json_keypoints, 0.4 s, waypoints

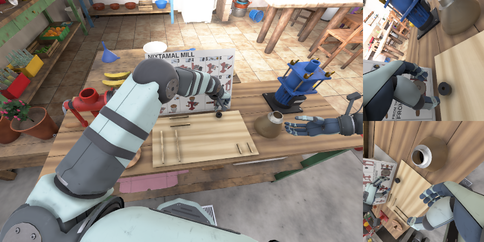R 494 -302 190, 0 100 0, 19 0 -98, 44, tips 12 11 105, 18 68 105, 3 68 105, -10 68 102. L 608 -59 80, 1 0 -100, -78 63 0, 46, tips 12 -10 104, 20 -68 105, 6 -69 106, -8 -34 56. Base. Camera 112 27 609, 57 12 -81, 23 -97 1
{"right": {"points": [494.0, -422.2, 190.3, 488.2, -302.1, 221.6, 500.4, -302.2, 158.4], "thumb": [12.4, 10.7, 104.6], "index": [17.6, 67.6, 105.2], "middle": [3.0, 67.8, 105.3], "ring": [-10.4, 67.8, 102.3]}, "left": {"points": [607.5, -59.8, 199.7, 582.8, -38.5, 79.5, 634.1, -80.2, 79.8], "thumb": [12.4, -9.8, 104.5], "index": [19.8, -68.3, 105.3], "middle": [5.9, -68.7, 105.7], "ring": [-8.3, -33.7, 55.6]}, "base": [0.0, 0.0, 0.000]}

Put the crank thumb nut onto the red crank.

{"right": {"points": [494.5, -421.7, 190.1, 488.7, -301.7, 221.5, 500.9, -301.8, 158.4], "thumb": [12.5, 10.7, 104.7], "index": [17.4, 67.6, 105.4], "middle": [3.0, 68.3, 105.4], "ring": [-10.4, 67.9, 102.3]}, "left": {"points": [603.4, -63.5, 144.8, 578.8, -41.2, 24.8, 629.6, -83.3, 24.8], "thumb": [12.8, -10.6, 104.5], "index": [19.8, -68.0, 105.3], "middle": [5.8, -68.8, 105.7], "ring": [-8.3, -33.7, 55.5]}, "base": [0.1, 0.1, 0.000]}
